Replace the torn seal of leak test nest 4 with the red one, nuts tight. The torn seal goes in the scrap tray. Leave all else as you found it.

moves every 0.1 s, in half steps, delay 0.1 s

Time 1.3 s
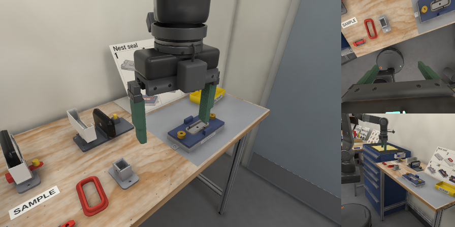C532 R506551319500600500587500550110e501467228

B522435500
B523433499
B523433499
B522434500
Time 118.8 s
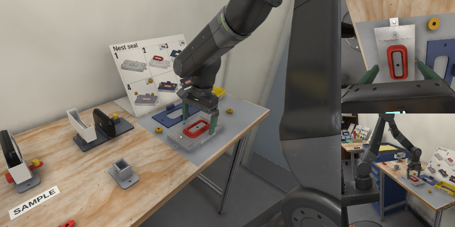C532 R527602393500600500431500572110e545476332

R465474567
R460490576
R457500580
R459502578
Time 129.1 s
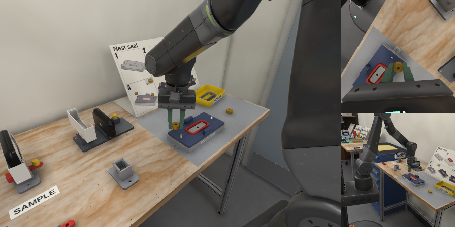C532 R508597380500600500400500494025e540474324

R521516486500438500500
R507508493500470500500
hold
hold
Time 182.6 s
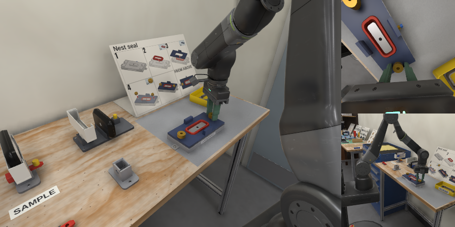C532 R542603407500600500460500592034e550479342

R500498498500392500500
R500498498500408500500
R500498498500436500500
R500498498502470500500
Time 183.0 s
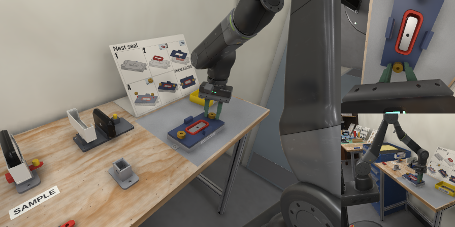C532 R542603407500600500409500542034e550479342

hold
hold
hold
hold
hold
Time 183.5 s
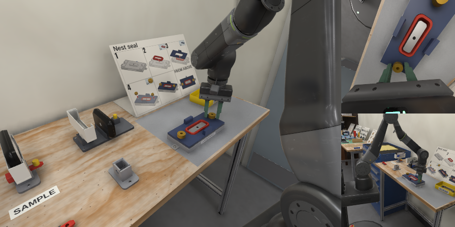C532 R542603407500600501402500522034e550479342

R502500498
hold
hold
hold
R500498498500500500466
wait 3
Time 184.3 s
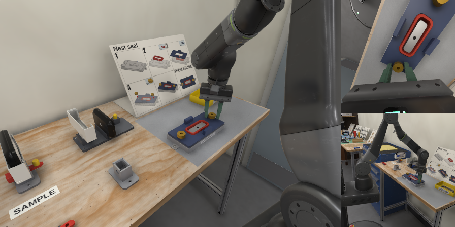C532 R542603408500600500402500522030e550479342

hold
hold
R500500498500518500500
R500500498500550500500
R500500498500580500500
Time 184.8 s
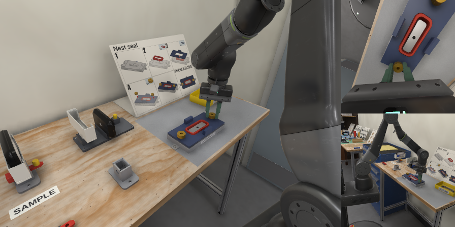C532 R542603408500600500404500527025e550479342

R500500498500602500500
R500500498500612500500
R500500498500616500500
R500500498500618500500
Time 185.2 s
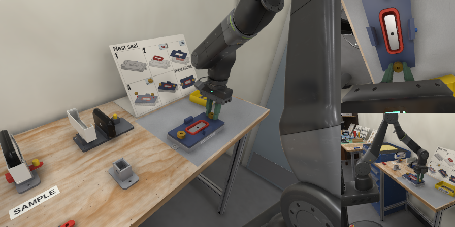C532 R542603408500600500445500584025e550479342

R500500498500618500500
R500500498502618500500
R500500498502618500500
R500500498500618500500
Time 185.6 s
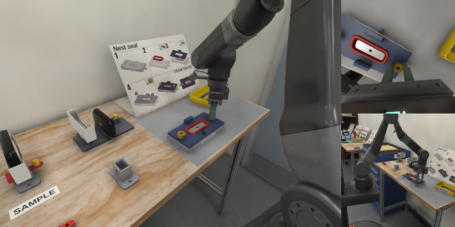C532 R542603407500600500531500595025e550479342

R502500498500618500500
R502500498502618500500
R502500498502618498500
R500500498500616498500
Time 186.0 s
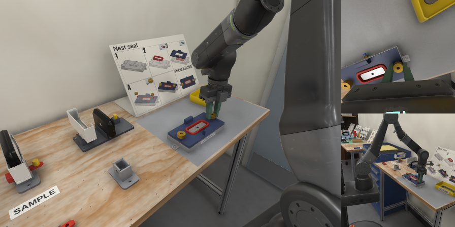C532 R542603407500600500594500535025e550479342

R500500498500616498500
R502500498500618498500
R502500498500618498500
R502500498500618498500
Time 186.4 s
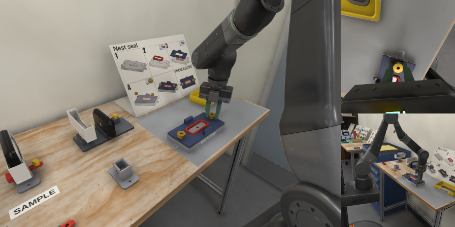C532 R542603407500600500586500450025e550479342

R502500498500618498500
R502500498500618498500
R502500498500618500500
R502500498500616500500
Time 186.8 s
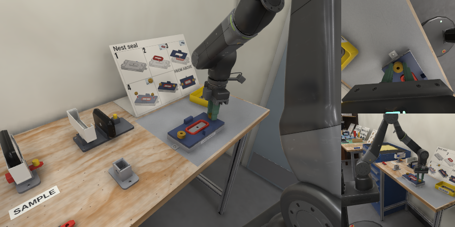C532 R542603408500600500515500401025e550479342

R502500498500616500500
R502500498500610500500
R502500498500594500500
R502500498500564500500
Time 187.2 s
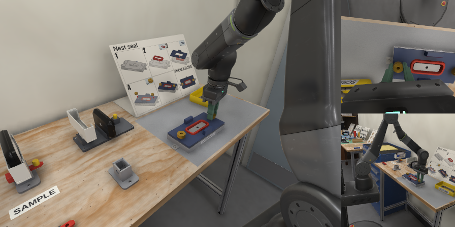C532 R542603408500600500434500424025e550479342

R502500498500528500500
hold
hold
R502498498500500500510
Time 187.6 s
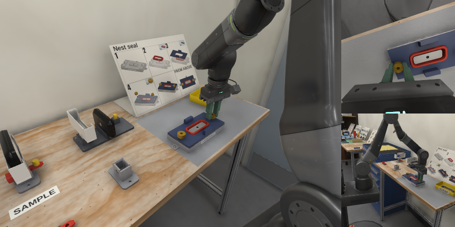C532 R542603408500600500416500446025e550479342

R502498498500500500509
hold
hold
R498500498500492500500
R498500498500460500500
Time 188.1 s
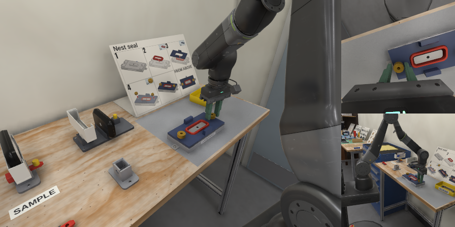C532 R543603408500600500415500447034e550479342

R500498498500426500500
R500498498500402500500
R500498498500388500500
R500498498500382500500
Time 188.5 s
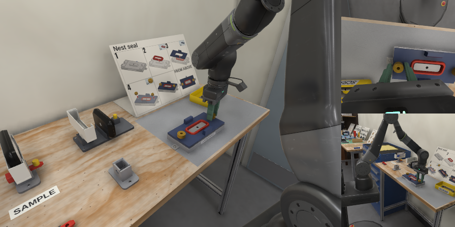C532 R542603408500600500451500413034e550479342

R500498498500382500500
R500500498500382500500
R500500498500382500500
R500498498500384500500
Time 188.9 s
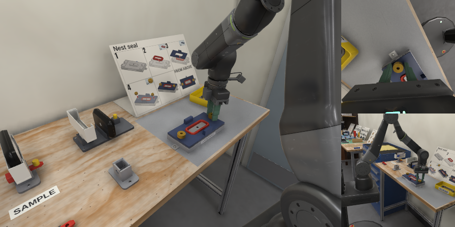C532 R542603408500600500537500407034e550479342

R500498498500384500500
R500498498500382500500
R500500498500382500500
R500500498500382500500
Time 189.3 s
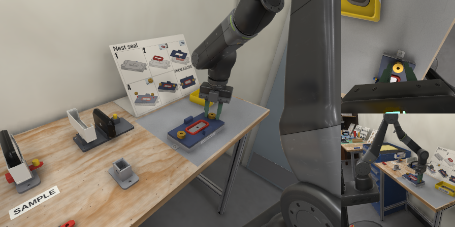C532 R542603408500600500595500470034e550479342

R500498498500382500500
R500498498500382500500
R502498498500384500500
R502498498500384500500
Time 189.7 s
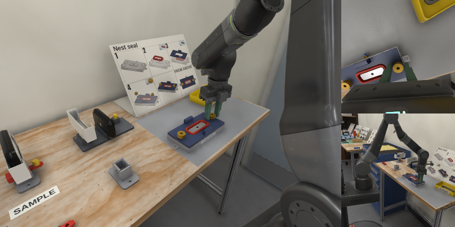C532 R542603408500600500583500556034e550479342

R500498498500382500500
R498500498500382500500
R500500498502384500500
R500498498502394500500
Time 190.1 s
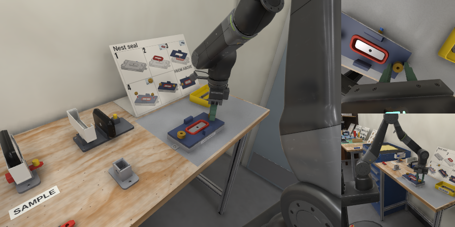C532 R542604408500600499509501600034e550479343

R500498498500410500500
R500498498500446500500
R500498498500482500500
hold
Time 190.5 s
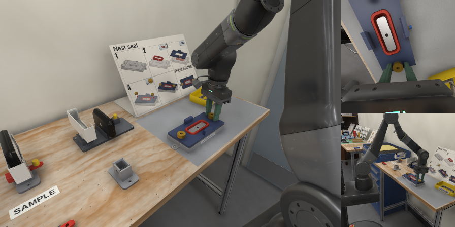C532 R542603408500600500448500585034e550479342

R500500498500500500500
hold
R500498498500500500466
hold
hold
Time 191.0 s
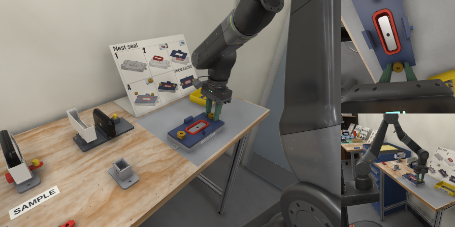C532 R542604408500600500446500584034e550479343

hold
hold
hold
R500500498502506500500
R500500498502538500500
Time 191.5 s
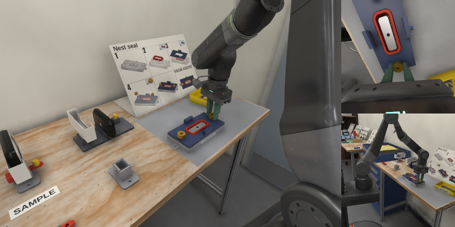C532 R542603408500600500447500585025e550479342

R500500498500576500500
R500500498500600500500
R500500498500612498500
R500500498500616498500
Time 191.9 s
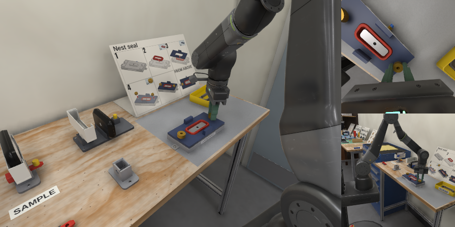C532 R542603408500600500504500600025e550479342

R500500498500618500500
R500500498500618500500
R500500498500618498500
R500500498500618498500
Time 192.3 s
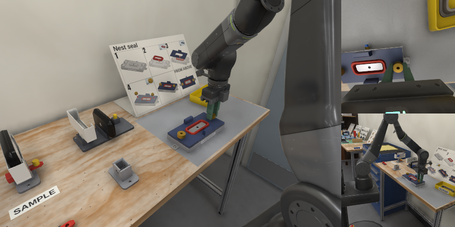C532 R542603407500600500580500560025e550479342

R500500498500618500500
R502500498500618500500
R502500498500618498500
R502500498500618498500
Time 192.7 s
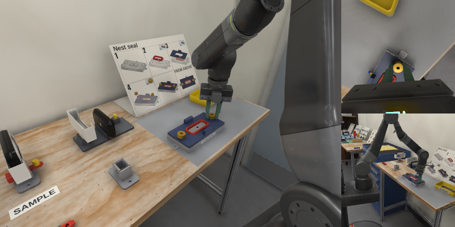C532 R542604407500600500597500475025e550479342

R502500498500616500500
R502500498500616500500
R502500498500618500500
R502500498500618500500
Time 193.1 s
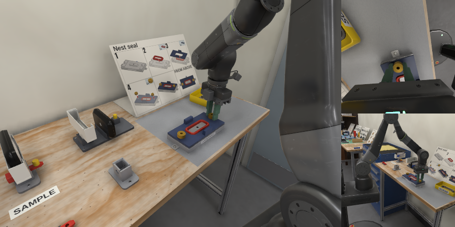C532 R542604407500600500552500414025e550479342

R502500498500618500500
R502500498500618500500
R502500498500616500500
R502500498500606500500
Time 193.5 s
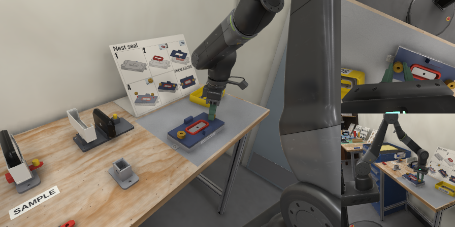C532 R542604408500600500455500411025e550479342

R502500498500590500500
R502500498500554500500
hold
R502500498500502500500
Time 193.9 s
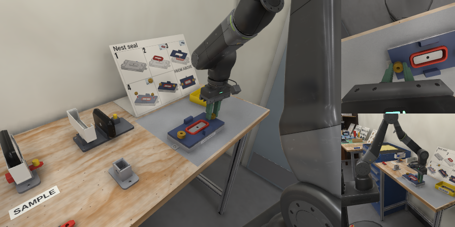C532 R542604408500600500416500446025e550479342

hold
R502500498500500500510
R502500498500500500509
hold
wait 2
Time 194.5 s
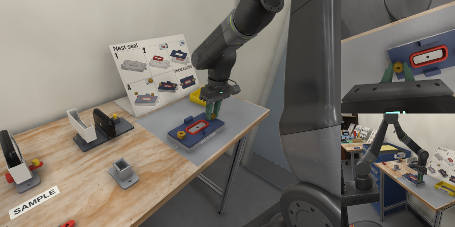C532 R542604408500600500415500447026e550479342

R500498498
R498498498500492500500
R498498498500460500500
R500498498500426500500
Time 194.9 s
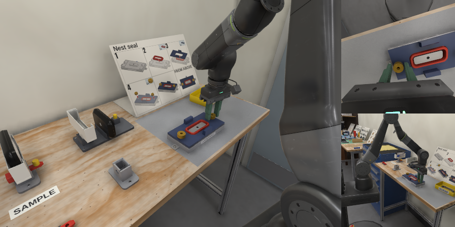C532 R542604408500600500419500442034e550479343

R500498498500400500500
R500498498500388500500
R500498498500384500500
R500500498500382500500
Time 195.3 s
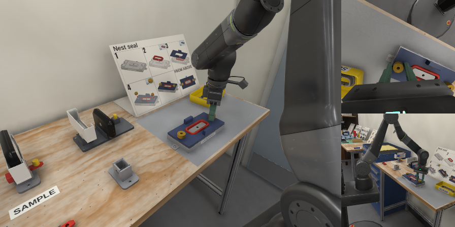C532 R542604408500600500482500402034e550479343

R500500498500382500500
R500498498500382500500
R502498498500382500500
R502498498500384500500
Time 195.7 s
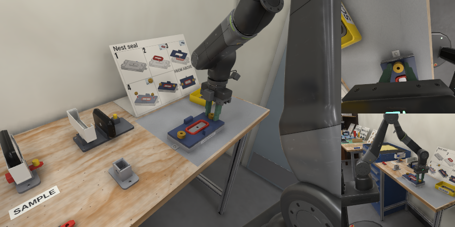C532 R542604408500600500566500424034e550479343

R500500498500384500500
R500500498500382500500
R501498496500382500500
R500498498500382500500
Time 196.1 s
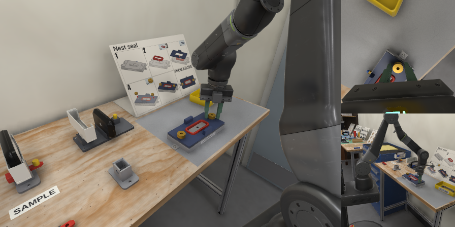C532 R542604408500600500600500492034e550479343

R500498498500382500500
R500500498500384500500
R500498498500384500500
R500498498500382500500
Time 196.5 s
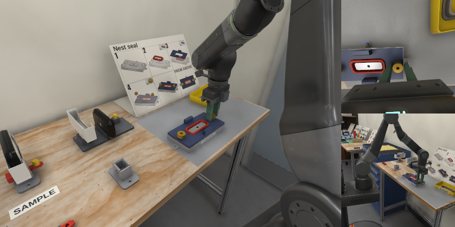C532 R542604408500600500569500573034e550479343

R500498498500382500500
R500500498500384500500
R500500498502394500500
R500498498502410500500
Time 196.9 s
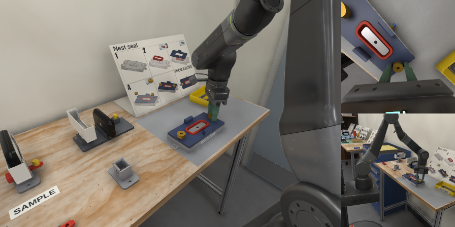C532 R542604408500600500477500597034e550479343

R500498498500446500500
R500498498500480500500
hold
hold
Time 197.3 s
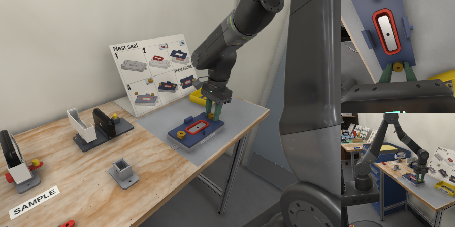C532 R542604408500600500446500584034e550479343

R500500498500502500466
hold
hold
R500498498
hold
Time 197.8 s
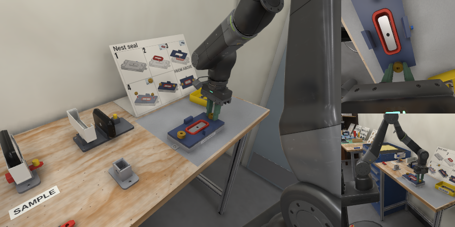C532 R542604408500600500447500585025e550479343

hold
R500498498500506500500
R500498498500534500500
R500498498500566500500
R500498498500594500500
R500498498500610500500
